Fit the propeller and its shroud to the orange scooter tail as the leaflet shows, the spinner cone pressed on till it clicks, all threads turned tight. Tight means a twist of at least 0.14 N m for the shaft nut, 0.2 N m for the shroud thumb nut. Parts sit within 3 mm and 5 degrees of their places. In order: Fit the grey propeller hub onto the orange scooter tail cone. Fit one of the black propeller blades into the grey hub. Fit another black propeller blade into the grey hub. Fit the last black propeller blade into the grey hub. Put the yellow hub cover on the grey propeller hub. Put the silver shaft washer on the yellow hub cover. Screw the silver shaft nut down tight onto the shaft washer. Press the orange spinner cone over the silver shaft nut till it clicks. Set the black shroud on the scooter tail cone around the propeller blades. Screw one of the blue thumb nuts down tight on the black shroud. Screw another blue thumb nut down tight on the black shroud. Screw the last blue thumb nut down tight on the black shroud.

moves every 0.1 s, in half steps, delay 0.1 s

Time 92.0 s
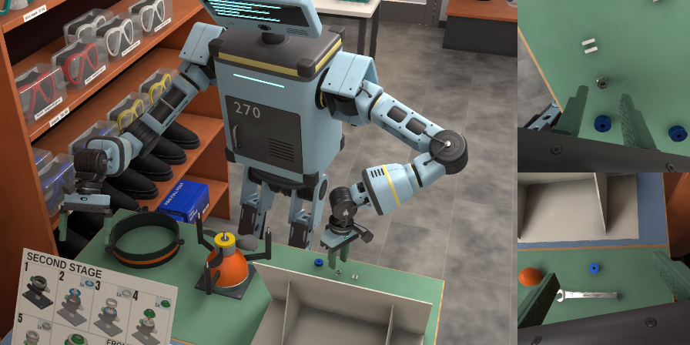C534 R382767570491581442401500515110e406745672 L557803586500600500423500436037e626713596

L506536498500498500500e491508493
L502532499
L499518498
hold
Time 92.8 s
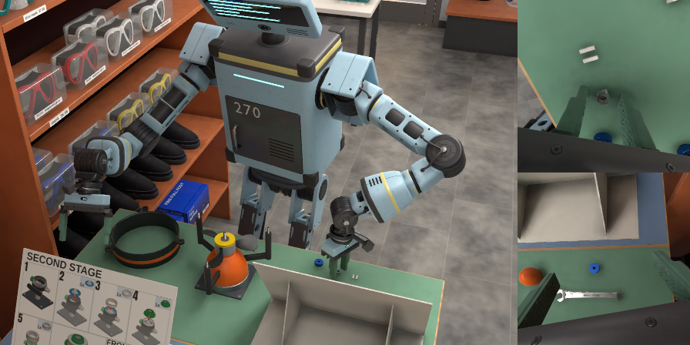C534 R382767570491581442401500515110e406745672 L558811586500600500424500435028e624716594

hold
hold
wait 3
L500482500
L499462498500496500500
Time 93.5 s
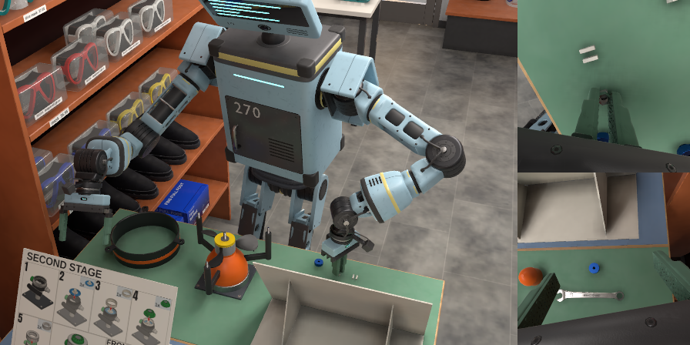C534 R382767570491581442401500515110e406745672 L558811586500600500424500435012e624716594

L494440490500482500500
L484424480500466500500
L471414475500448500500
L459410471502432499500
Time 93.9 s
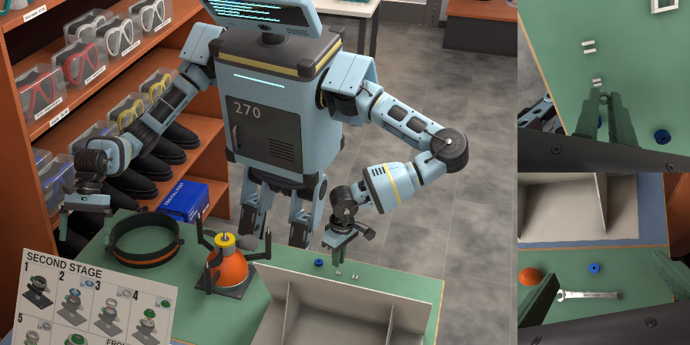C534 R382767570491581442401500515110e406745672 L557799583500600500433500425012e626711595

L444416470502420499500
L430426473502412499500e451498457
L420438477500406500500
L415446479500402500500
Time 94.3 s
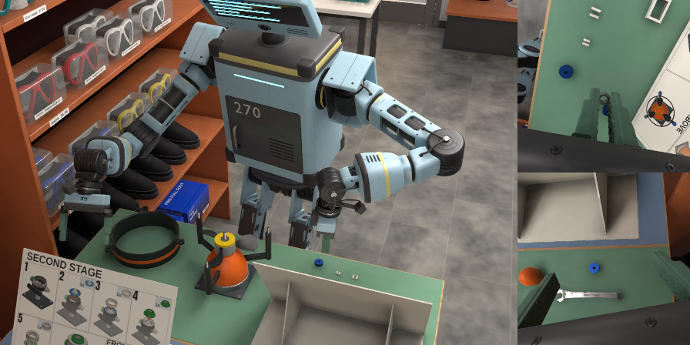C534 R382767570491581442401500515110e406745672 L545780577500600500487500401012e619710589

L411458487501402502500
L408464490501402502500
L407472493500400500500e410506460
L405478498502400499500
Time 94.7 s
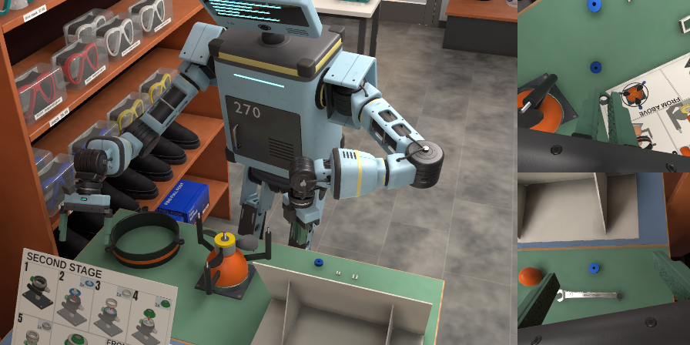C534 R382767570491581442401500515110e406745672 L525770574500600500558500418012e602713579

L402482501500402500500
L401486506501402502500
L400492513501400502500
L401498517500402500500
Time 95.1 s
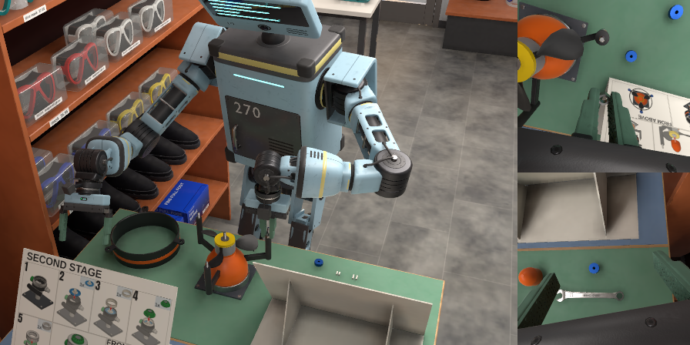C534 R382767570491581442401500515110e406745672 L503766574500600500598500480012e580715572

L406502523500410500500e406508500
L418504527500422500500
L440502523498442501500
L463502516499462503500
